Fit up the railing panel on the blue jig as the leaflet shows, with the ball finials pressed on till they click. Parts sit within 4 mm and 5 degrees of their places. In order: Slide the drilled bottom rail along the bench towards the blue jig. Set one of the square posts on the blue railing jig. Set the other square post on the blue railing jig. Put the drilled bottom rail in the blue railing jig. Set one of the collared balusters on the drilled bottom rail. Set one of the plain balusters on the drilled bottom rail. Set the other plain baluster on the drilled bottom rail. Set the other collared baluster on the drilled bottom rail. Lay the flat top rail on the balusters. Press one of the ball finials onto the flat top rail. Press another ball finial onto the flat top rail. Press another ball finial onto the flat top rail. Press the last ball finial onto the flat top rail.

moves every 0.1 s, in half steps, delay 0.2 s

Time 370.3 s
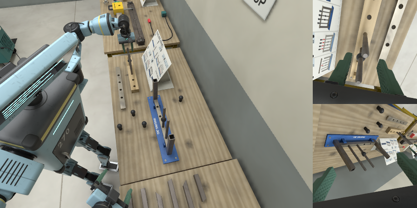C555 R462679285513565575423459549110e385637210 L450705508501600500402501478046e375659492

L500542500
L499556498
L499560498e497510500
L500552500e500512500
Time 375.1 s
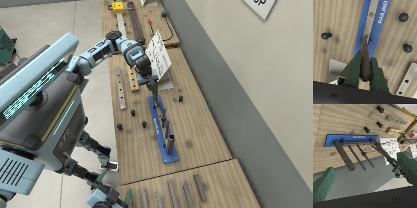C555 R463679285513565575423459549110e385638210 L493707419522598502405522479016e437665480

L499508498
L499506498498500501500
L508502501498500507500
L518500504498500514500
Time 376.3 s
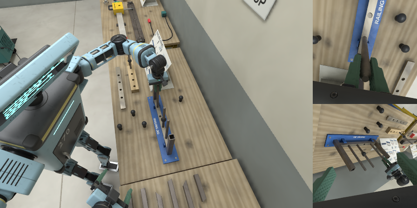C555 R463679285513565575423459549110e385638210 L503713421501600497402501478016e445667474

hold
hold
L502502499500500500530
hold
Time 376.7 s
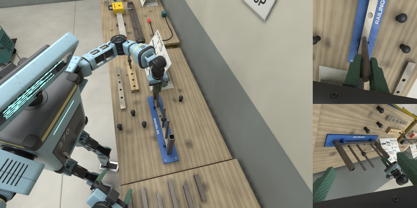C555 R462679285513565575423459549110e385638210 L503713422501600497402501478016e445667474

hold
L498500501
hold
hold
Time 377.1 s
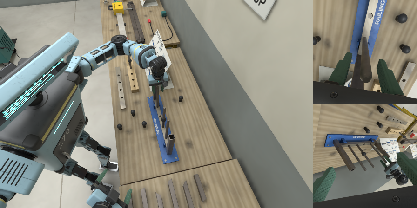C555 R462679285513565575423459549110e385638210 L503713421501600497402501478046e445667474

L500488500
L500468500
L496460511
L486468531
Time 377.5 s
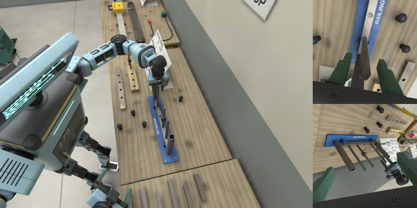C555 R463679285513565575423459549110e385638210 L503710422501600497402501478046e445666474

L473476556
L460480579
L453482592
L449484595501500502500
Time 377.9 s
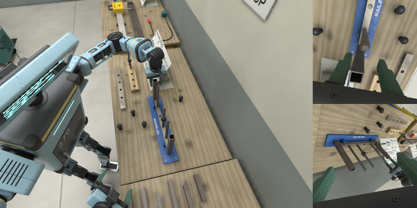C555 R463679285513565575423459549110e385638210 L497704433502600497402501478046e437664480

L449486595
L448488596
L448492596
L446494597
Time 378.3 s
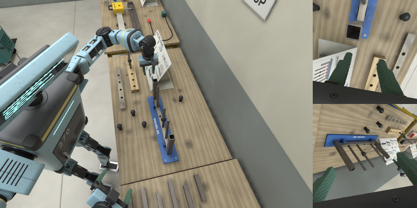C555 R462679285513565575423459549110e385638210 L486701454501600498402501478046e418662489

L445496596501500502500
L447498594e421500513
L447500594503500500500
L448504596
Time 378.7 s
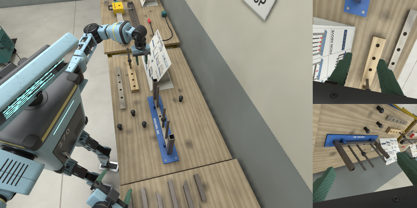C555 R462679285513565575423459549110e385638210 L473700475501600498402500478046e400661493

L446508597
L447506594
L447508594
L448510596e459502496
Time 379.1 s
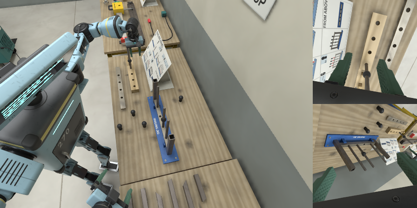C555 R462679285513565575423459549110e385637210 L460701499501600499402500478046e386660493

L451512594e469506496
L453514590e478502497
L460512576e482500496
L472510555
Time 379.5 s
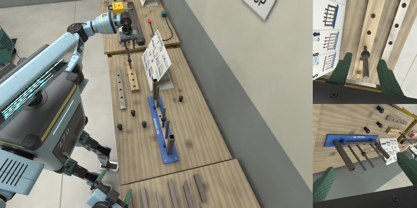C555 R462679285513565575423459549110e385638210 L449704519500600499402500478046e378661493

L483508533503500500500
hold
hold
hold
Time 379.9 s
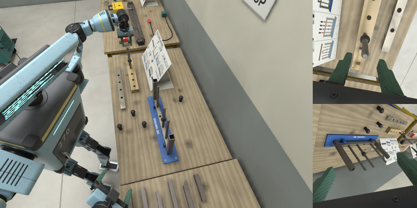C555 R462679285513565575423459549110e385638210 L446705525500600500402500478046e377660492

L500500500
L500504500
L500520500
L500538497
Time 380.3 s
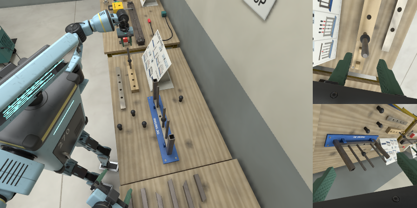C555 R462679285513565575423459549110e385638210 L446706525500600500402500478046e377660492

L500552497
L502560499e501512502
L500552500e501514502
L500538500
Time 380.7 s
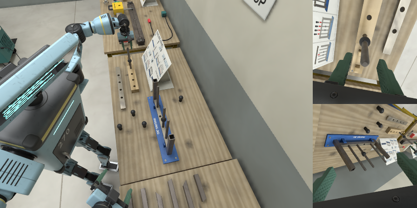C555 R462679285513565575423459549110e385638210 L446716524500600500402500478046e376662492

L500520500
hold
hold
L500500500500500500460
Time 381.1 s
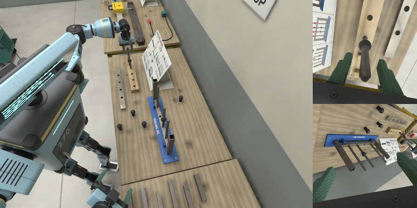C555 R462679285513565575423459549110e385637210 L446722524500600500402500478046e376663492

L500502500500500500460
L500500500500500500462
hold
hold
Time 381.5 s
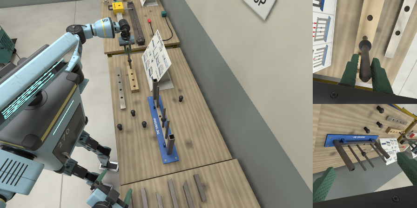C555 R462679285513565575423459549110e385637210 L446722524500600500402500478016e376663492

hold
L500496500
L500478500
L500458497
L503452485
L510456470
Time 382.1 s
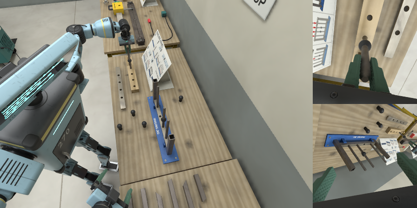C555 R463679285513565575423459549110e385637210 L446719524500600500402500478016e376662492

L517462441498500497500e494502499
L525468418499500496500e494504499
L529472404501500494500e497502500
L529474397e503500500
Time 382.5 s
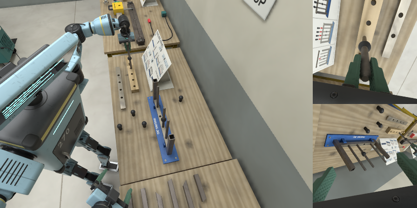C555 R462679285513565575423459549110e385637210 L449711515501600500402501478016e375661492

L526476396499500496500e511500501
L526478396501500494500e517502502
L526480396501500494500e524502504
L528482395501500494500e535500506
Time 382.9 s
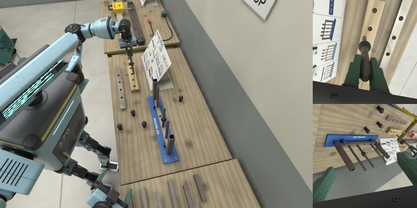C555 R463679285513565575423459549110e385638210 L455706493505600501403505478016e377661492

L528484395501500494500e545500506
L528486395501500494500e552502505
L529486397501500494500e565500503
L530488396501500494500e574500501
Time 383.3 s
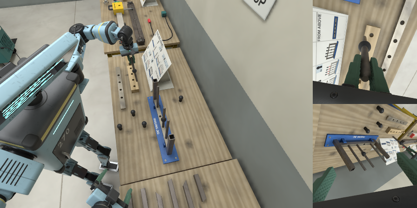C555 R463679285513565575423459549110e385637210 L462702467510600502403510478016e387662494

L532492394501500494500
L534496397501500494500
L538494399499500493500
L541498400499500493500
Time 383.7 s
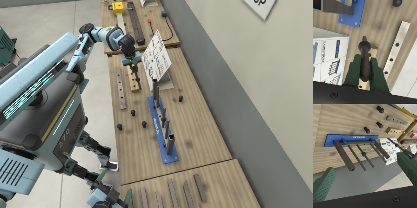C555 R463679285513565575423459549110e385638210 L469701444514599503403514478016e405661492

L545500402501502494500
L549500404501502494500
L555502407501500494500e604500445
L558502412501500494500e596498438
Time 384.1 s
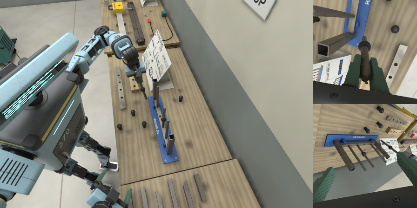C555 R463679285513565575423459549110e385638210 L480701423518598503404518479016e430663484

L562502417501500494500e588500434
L559506426e575504437
L548504445e553504451
L534502466e533502467
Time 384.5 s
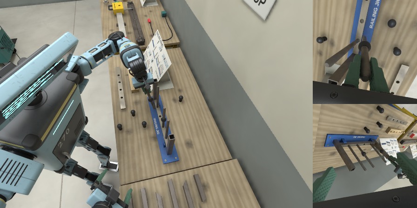C555 R463679285513565575423458549110e385637210 L491703406520598504405521479016e449663470

L517500487e513500485
hold
hold
hold
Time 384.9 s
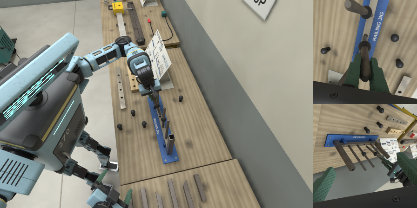C555 R463679285513565575423459549110e385637210 L498704400521598503405521479016e454663466

L500512500499500498500
L500524500498500497500
L498522501
L500512500
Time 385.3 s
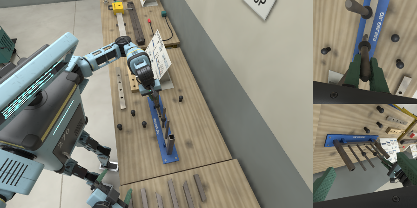C555 R463679285513565575423459549110e385637210 L498707400522598502405522478016e453665467

L499508498
L499506498498500501500
L507502502498500507500
L516498505497500512500
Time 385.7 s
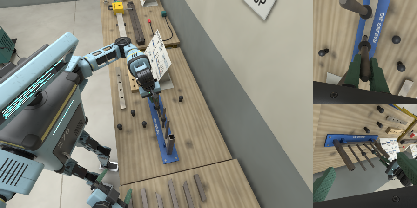C555 R463679285513565575423459549110e385637210 L498710400522598502405521478016e452666467

L528496506498500517500
L533498507498500520500
L533504507496500518500
L528508506497500515500
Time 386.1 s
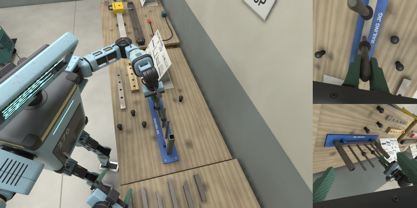C555 R463679285513565575423459549110e385637210 L502710401511599499403511478016e455666464

L516510505
L506512501
hold
L500500500
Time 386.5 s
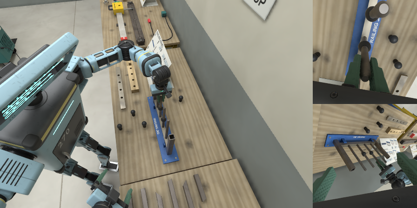C555 R463679285513565575423459549110e385637210 L507712402501600497402500478016e457668461

hold
hold
L501502502500500500540
L501502502500500500540
L500502500500500500540
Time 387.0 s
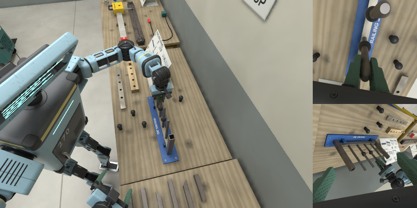C555 R462679285513565575423459549110e385637210 L507713402501600497402501478018e457668461

L500502500502500499533
L500500500
hold
L500488500
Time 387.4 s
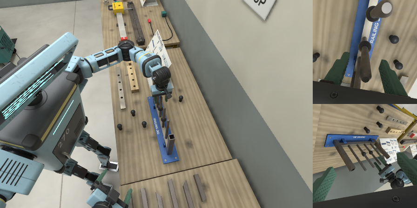C555 R462679285513565575423459549110e385637210 L507714402501600498402501478065e457668461

L500470500
L498456507
L493454518
L485452539
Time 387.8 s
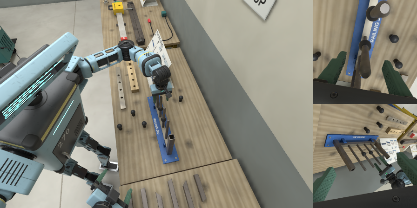C555 R462679285513565575423459549110e385637210 L507709402502600498402501478065e457666461

L471452563
L458458580
L448472586
L439492585
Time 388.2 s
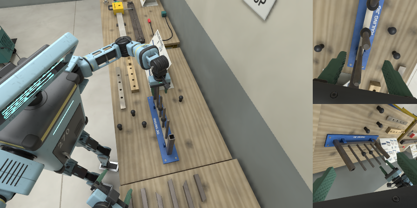C555 R463679285513565575423459549110e385637210 L501698415502600498403501478065e449663470

L434512579501500502500
L432530573
L429542568
L429548562
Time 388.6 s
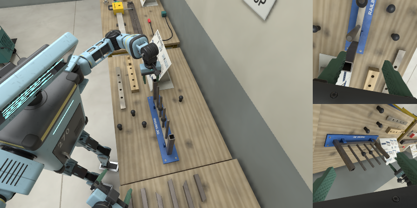C555 R462679285513565575423459549110e385637210 L489699431502600498402501478065e431663484

L431554558
L433558554
L432562553501500502500e409496520
L434564551
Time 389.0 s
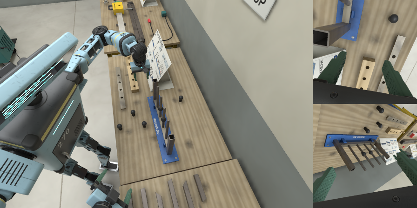C555 R462679285513565575423459549110e385637210 L473710444502600498402501478065e409661492

L435566550
L435566550
L435566550
L436568547
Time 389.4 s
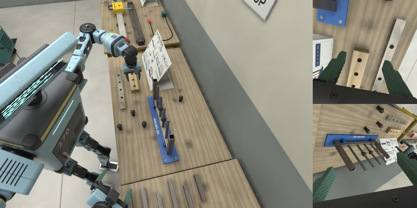C555 R462679285513565575423459549110e385637210 L457726457501600499402501478065e390659494

L436568547e437488491
L437568549e444490490
L438570548e454490490
L438568548e463490491
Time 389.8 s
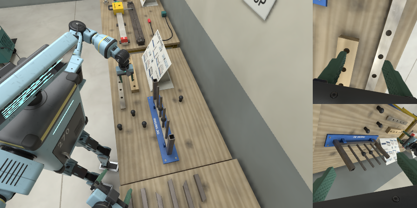C555 R462679285513565575423458549110e385638210 L443741467501600499402500478065e376656492

L442566545e474492492
L452554540e481496495
L466542529e490502497
L482524516
